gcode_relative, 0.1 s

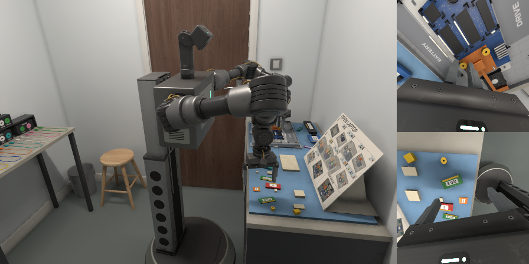R 397 -187 904, 0 0 -100, -93 -36 0, 110. L 491 517 865, 1 0 -100, -75 66 -1, 22. Base. Camera 414 -1078 1509, -26 88 -40, 96 27 -4

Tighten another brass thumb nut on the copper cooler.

T2 G91 G1 X0.0 Y0.0 Z0.0 A0.0 B0.0 C11.6 S22.0
